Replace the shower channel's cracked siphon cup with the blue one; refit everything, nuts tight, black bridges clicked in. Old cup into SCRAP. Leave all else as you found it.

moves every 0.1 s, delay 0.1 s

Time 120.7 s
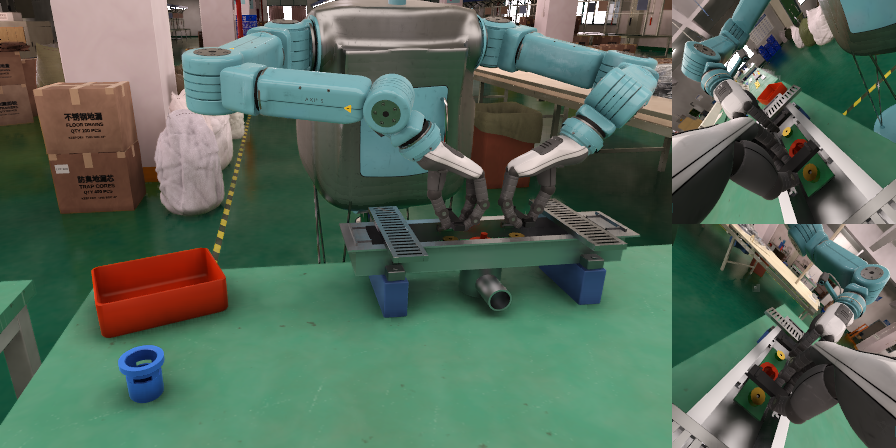C521 R547574445505600501599494512010t515534624i522559625m504560626e452521459 L575574449494600499599506511011t515466624i519440625m503441625e636526510

hold
hold
R498500502500508500500t504531486i498481492m500487494 L502500503500492500500t503469486i501521491m502511495
R496501504500515500500t504527489i498483493m500489495 L503500505500485500500t502473489i501518493m502510496
R495500506500518500500t503524490i498486494m501490495 L504500508500481500500t502476491i500516494m502509496
R495500507500519500500t502521492i499487495m501491496 L504500508500480500500t501478492i499514495m501509496
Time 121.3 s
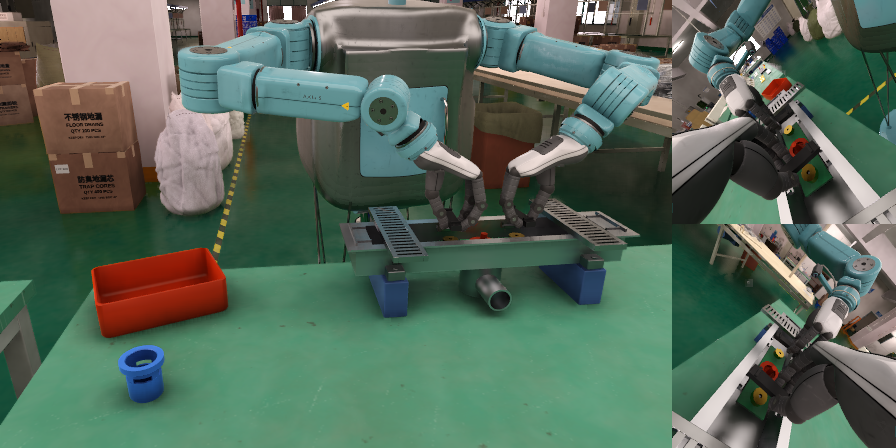C521 R546575446505600500600495501011t515534624i522560625m503560626e450520460 L575574450495600499597505522011t515466624i522440625m504440625e639526513

R495500506500520500500t502520493i499488495m501492496 L504500507500480500500t501479492i499513495m500508496
R495500507500520500500t501518493 L504500507500481501500t501480493i499512496
R494500507501520500500t501518494i499488496m500493497e495500502 L504500507500481501500t502481494i499511496m500507497
R495500507501520499500t501517494i500489496 L504501508500480500500t502482494
R495500506500520499500 L503500507500480500500i500510496e509492510
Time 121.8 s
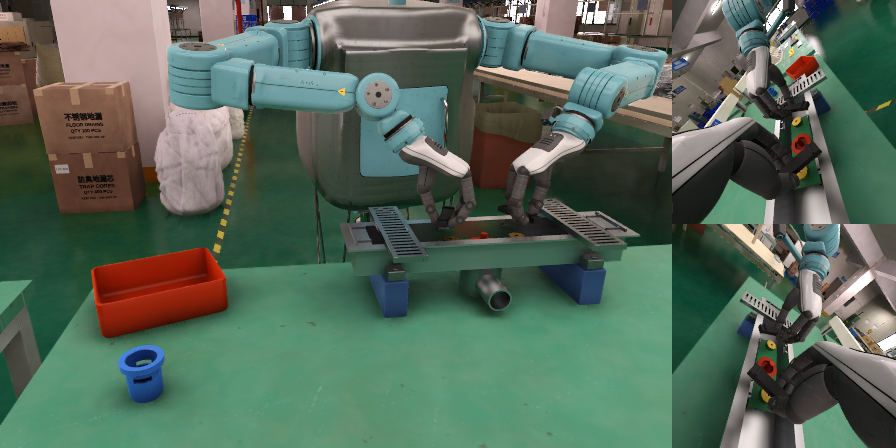C521 R543575450505600498594495467011t516533624i521560625m504559625e445519461 L577575453495600497584506554012t514467624i521441625m504440625e647524521

R495500506500520500500i500490496 L503500507500480500500
R495500506500520500500t501516494 L504500507501480500500t501483494m501506497
R496501506500520500500t501516495 L504501508501480500500
R496500506500520500500i499490497 L504501507500480500500
R495500507500520500500 L503500507500480500500
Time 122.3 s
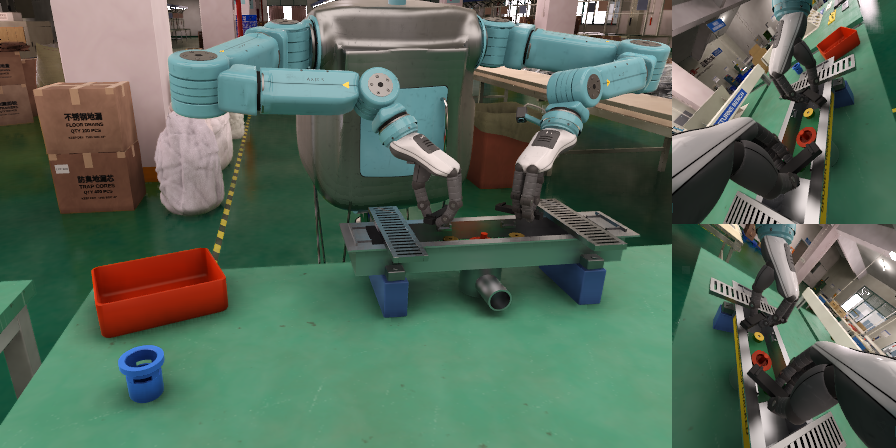C521 R540575453505600497576494435012t516533624i521560625m504559625e446523461 L579575457497600496559505581012t514467624i522441625m504440625e651522526

R495501507500520501500 L503500507500480500500
R495501506500520501500e515503495 L504500507500480500500
R495501506500520500500e516503496 L504501507500480500500
R495500506500520500500e517505496 L504501507500480500500
R495501507500519500500e519507497 L503500507500480500500t502483495
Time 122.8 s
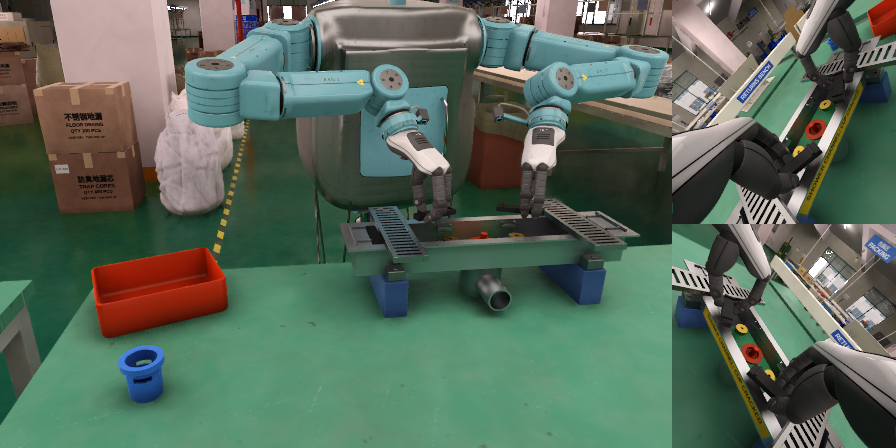C521 R537575456503600495548494412012t516533624i521560625m504559625e453526459 L581575461499600494527506596012t514467624i522441625m505440625e651525527

R495500506500519500500e519506497 L503500507500480500500
R495500506500519500500 L503500507500481500500
R496501506500517501500 L503501507500483500500
R498500504500511501500t500516495m500494498 L502500504500489500500
R499500501
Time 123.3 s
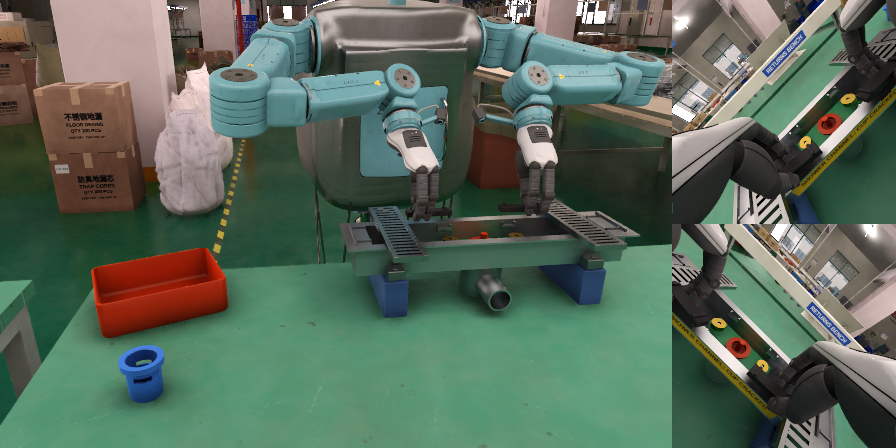C521 R535575459502600494515494401012t516533624i521560625m504559625e462530458 L583575465500600494492506600012t514467625i522441625m505440625e648529524

hold
hold
Lt503483494i499509497
R501501500501499501500 L500502500501499501500
R502504499503497501500 L500505500502498501500
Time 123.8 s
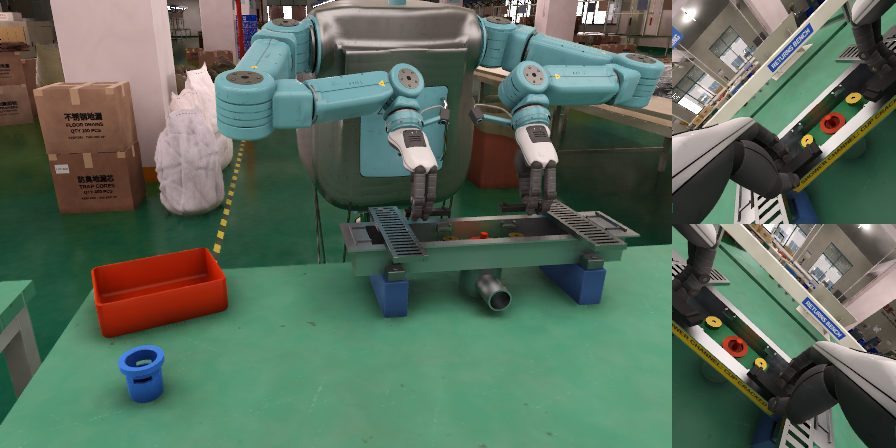C521 R534575459501600494512494401012t515533624i521559625m503559626e464530458 L583575465501600494488506599012t515467625i522441625m505440625e647529523

R502506499503496501500 L500507500502498501500
R501507500 L499506500
R500505501t500508498i500495499m501497499 L500504500t501491497i500505498m500503499
R500503500t500499500i500499500m500499500 L500503500t499500500i500501500m500501500
Ri500501500m500501500 Lt500501500i500499500m500499500
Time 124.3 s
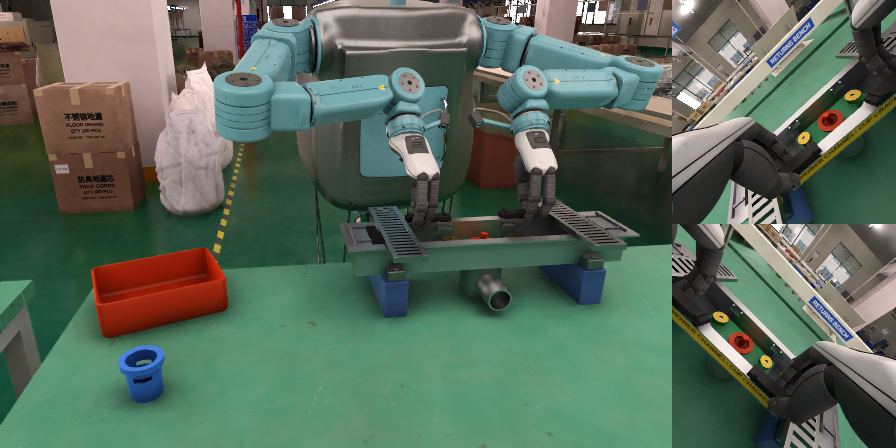C521 R535578459499600497516498401012t515532624i521560625m504560626e463531459 L583578465499600496486504599013t516467624i521440625m505440625e647530523

Rt500499500i500502500m500502500 Lt500501500i500498500m500498500
R500501500t500499500i500503500m500503500 Lt500501500i500498500m500497500
Rt500498500i500503500m500503500 Lt500502500i500497500m500497500
Rt500496500i500504500m500505500 Lt500504500i500496500m500497500
Rt500497500 Li500498500
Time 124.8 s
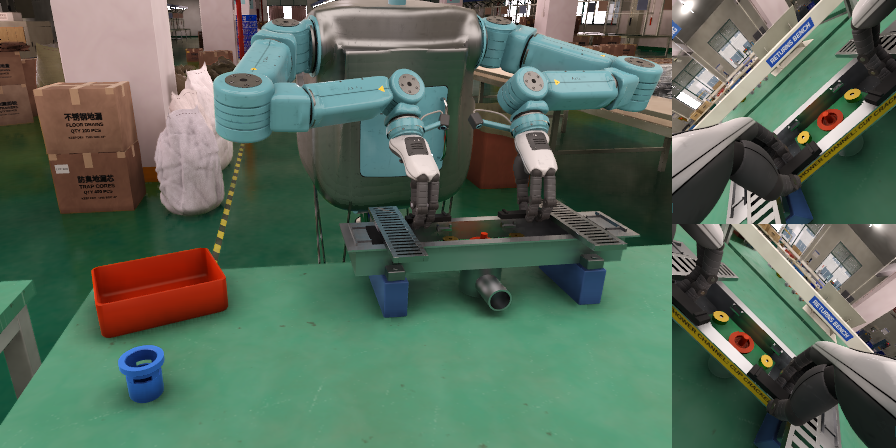C521 R535578459500600497516498401019t515529624i521563625m504563626e463531459 L583578465499600496486504599019t515470625i521436625m504436625e647531523

Rt500499500 Li500499500
R500498500t500502500i500499500m500499500 L500499500i500499500m500499500
R500492500i500499500 L500493500e502493499
R501486500t500501500 L500486500500501500500t500502500i500497500m500497500
R505486499500498500500 L500486500500506500500t500503500i500496500m500496500
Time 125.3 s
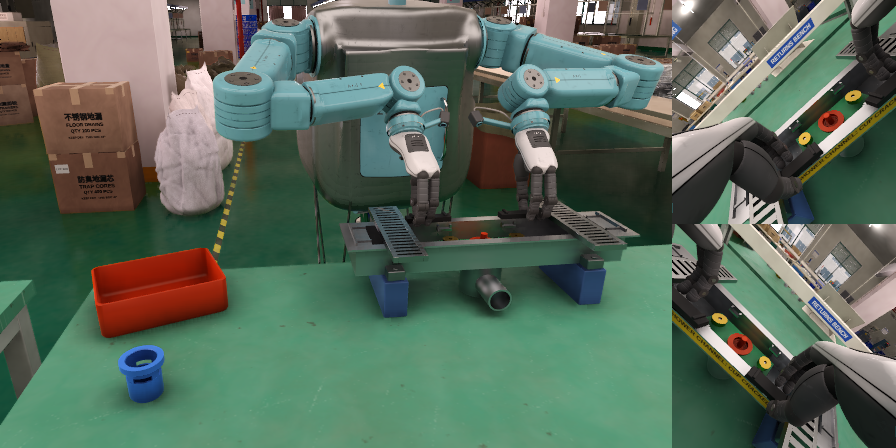C521 R535576459500600497515497401021t515529624i521565625m504565626e463531458 L583576465499600496486504599024t515473625i522434625m504434625e647530523

R510489496500495500500 L501490500500512500500
R516494494500491500500 L502494497500516500500
R520497493499487500500 L502496494500517500500
R524499492499484499500e504493498 L503498493500517500500
R527500490499483499500 L503499493500517500500
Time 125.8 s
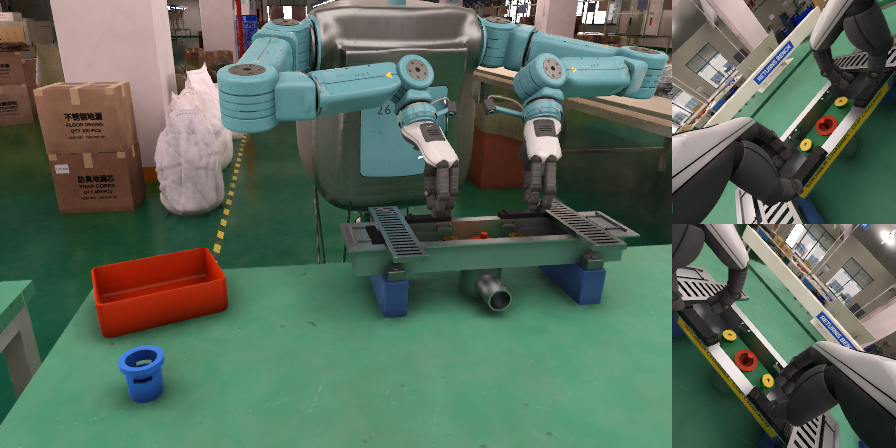C521 R542572457500600497530497405021t515529624i521565625m504565626e465527457 L584572464499600497510503599031t515476625i522430625m504430625e650526526

R528500490500482499500 L502500495500517500500
R527501490500482499500 L502500497500518500500
R524503491499484499500 L501500497500519500500
R521506493499485499500 L501500497500519499500e503491503
R515512495500486499500 L501500497500518499500
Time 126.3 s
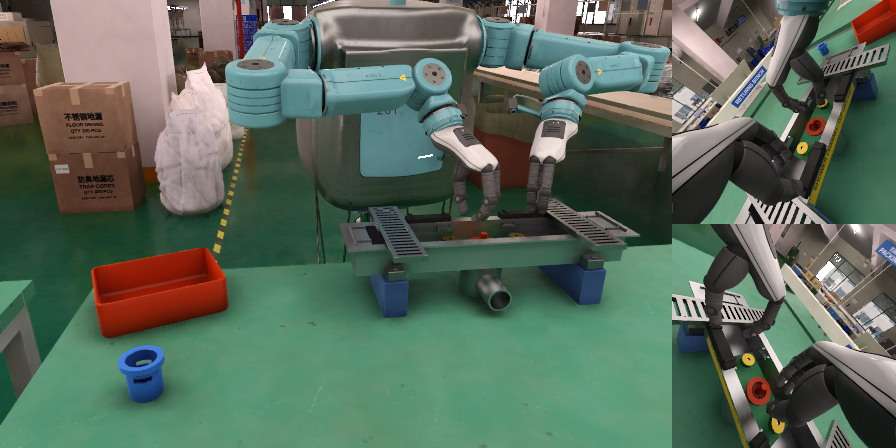C521 R556573452502600496558496419021t515529624i521565625m504565626e469526457 L585572462498600497542503591031t515476625i522430625m504430625e653523530

R509518497500488499500 L501500497501518500500
R504521498500492499500 L501500497501519500500
R502518499500495499500t500503500i500497500m500496500 L502500497500519499500
R500511500t500505500i500495500m500494500 L502500497500519499500
Rt500505500i500495500m500494500 L501500497500519500500
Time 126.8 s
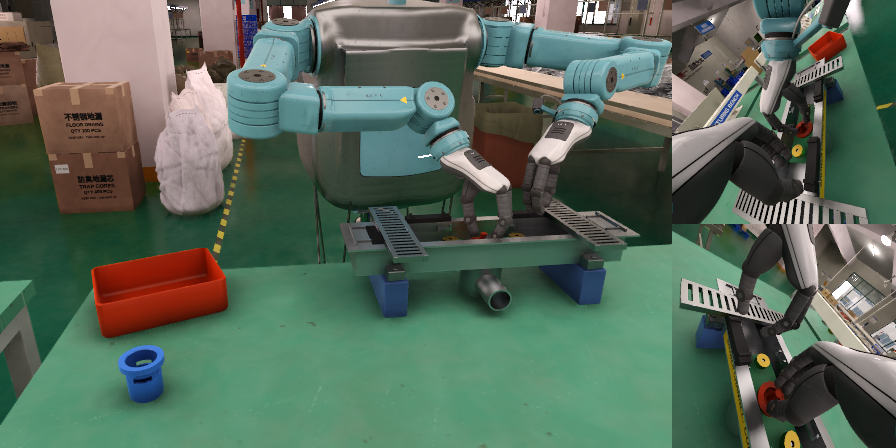C521 R560582451504600497570495429018t515530624i521563625m504563626e468530458 L586572460499600498569502572031t515476625i522430625m504430625e653520530

Rt500505500i500495500m500494500 L501500497500519500500
Rt500505500i500495500m500494500 L501500497500518499500
Rt500505500i500494500m500494499 L501500497500518499500
Rt500501499i500499499m500498499 L502500496500519500500
Rt500504498i499497498m500499499 L502500496500519500500
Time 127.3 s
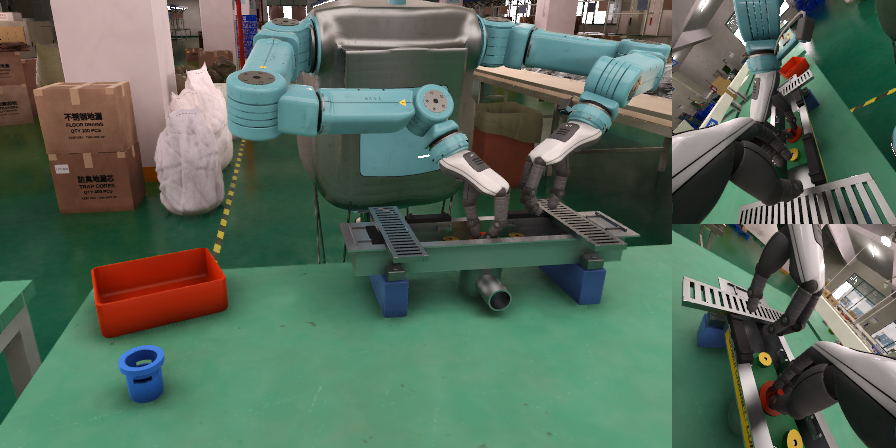C521 R560582451504600497570495429004t515536625i521557626m504553625e468530458 L586572458499600499589501545031t515476625i522430625m504430625e651522526

Rt501508497i499495498m501499499 L501500497500518499500
L500500498500511499500
L500500499500504500500
Rt501505498i500496498
Rt501505499
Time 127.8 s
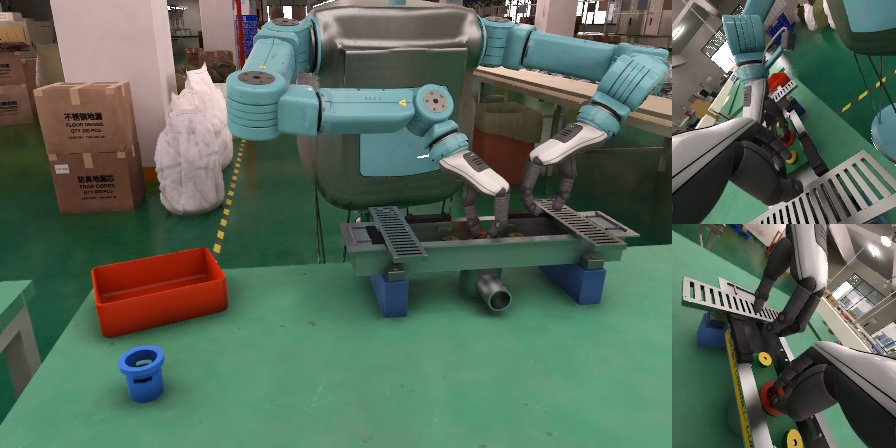C521 R560582451504600497570495429003t515537624i521557626m505554625e468530458 L587572457499600499597501526031t515476625i522430625m504430625e647523522

hold
R500495500
R500486500e500489497
R500477500500498500500e499483496 Le501496500
R500471500500494500500
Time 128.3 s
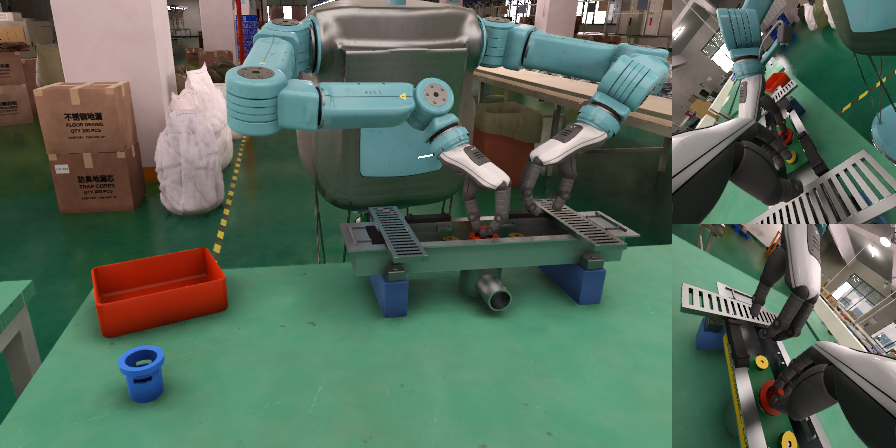C521 R560578451504600497571495429004t515537624i521557625m505554625e468528457 L587572457499600499597501526031t515476625i522430625m504430625e648524522

R495472499500491500500 L496500499500503500500
R487480498500490500500 L489500496500509500500
R481489497500488500500 L483501493500514499500
R478495497500484500500 L480502492500517499500
R476497497500482500500 L480503493500518500500
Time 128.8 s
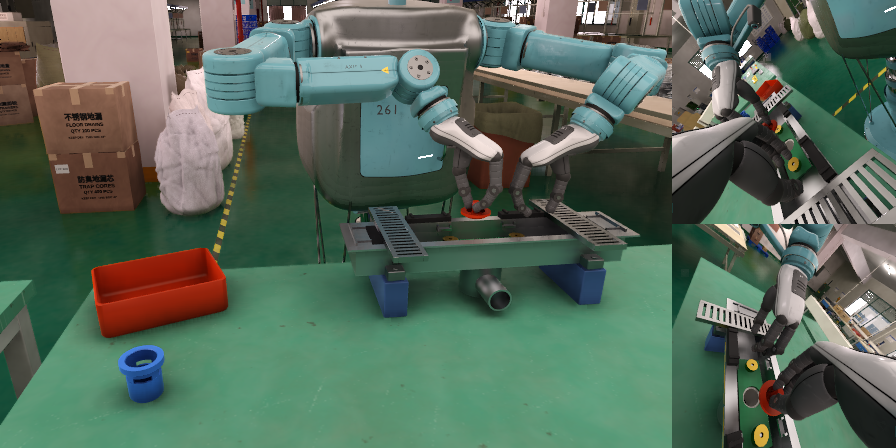C521 R554568450504600497582495443004t515537624i521557625m505554625e460521457 L582572455499600499599501512031t515476625i522430625m504430625e644523517

R473498497500481500500 L482506493500518500500
R470499497500481500500 L486511494500518499500
R468500497500481500500 L491519496500518499500
R468501496500481500500 L496523499500515499500
R469501496500481500500e476494512 L499523500500509500500
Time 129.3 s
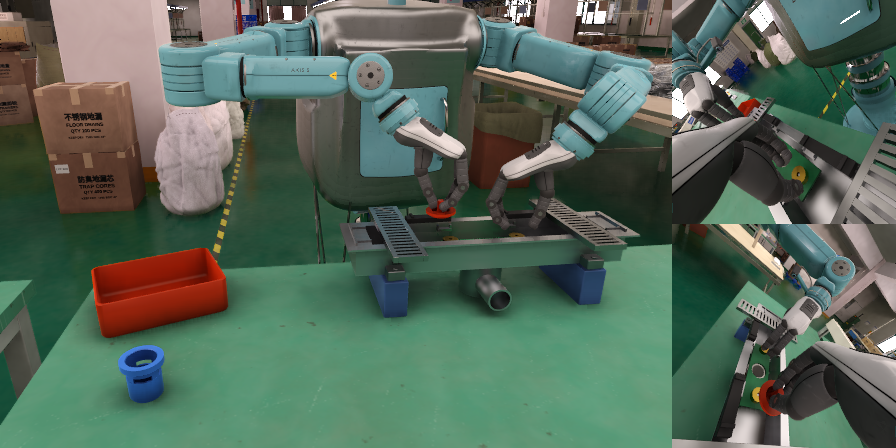C521 R539567448506600498596494474004t515537624i521557625m505554625e443519462 L574578452500600500598500479031t515476625i522430625m504430625e631527506

R471501497501481501500e479496511 L500516500
R474501497500481501500 L500508500
R478502497500484501500t502506498m500498499 L500502500500500499500
R480503498500489500500
R484506499500493500500 Li499500500
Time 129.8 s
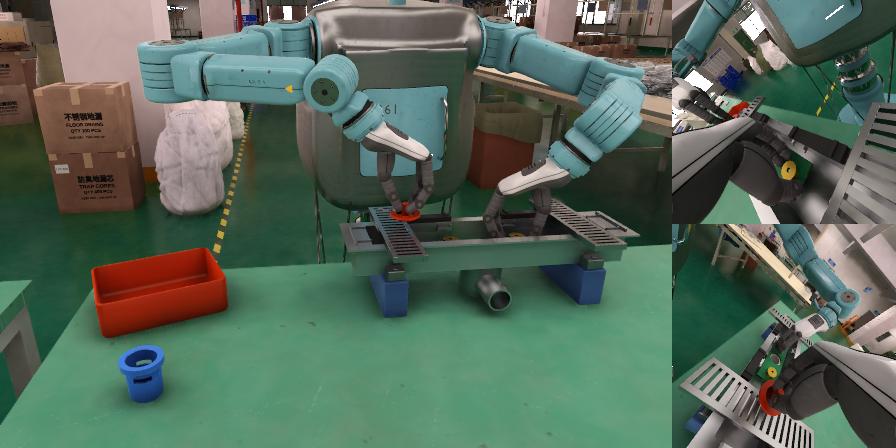C521 R526568447505600500600495505003t516537624i521557625m505553625e433518467 L574584452500600500596500473031t515476625i522430625m504430625e628530505

R491511499500495500500
R498511500500497501500
hold
hold
hold
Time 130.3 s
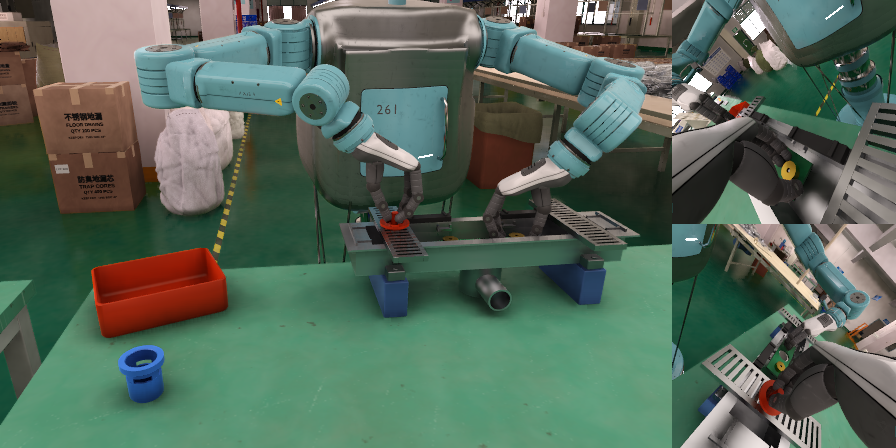C521 R522572447505600501599495511003t516537624i521557625m505553625e431520469 L574584452500600500596500474031t515476625i521431625m504430625e628530505

Rt500504499i500497499 Lt500497500i500502500m500503500
R501501499t500501500i500499500m500499500 Lt500494500i500504500m500505500
Rt500499500i500501500m500501500
R500501500t500499500i500501500m500502500 Lt500499500i500504500m500505500
Rt500498500i500502500m500503500 Lt500501500i500504500m500505500
Rt500498500i500503500m500503500 L500501500i500504500m500505500
